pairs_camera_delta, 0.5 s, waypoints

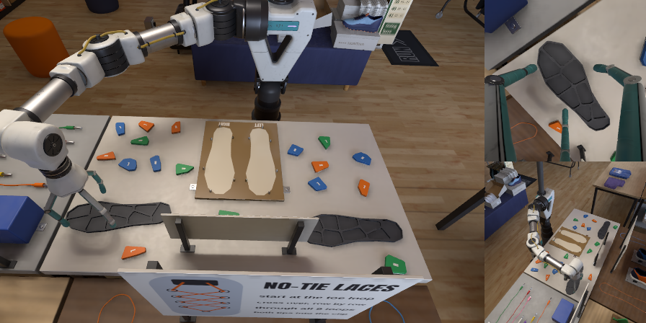R -420 145 764, -3 63 78, 87 -37 33, 132, tips 0 -72 199, 63 36 199, -62 36 199. Base. Camera 733, 3 -63 -78

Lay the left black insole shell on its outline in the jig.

position x=-5 y=+14 z=+4 rotation rx=-0.1 ry=+0.0 rz=+0.1 grip=+1 thumb thumb_x=+0 thumb_y=+0 thumb_z=+0 index index_x=+0 index_y=+0 index_z=+0 middle middle_x=-1 middle_y=+0 middle_z=+0 | base forward=+0 left=+0 turn_left=+0.0
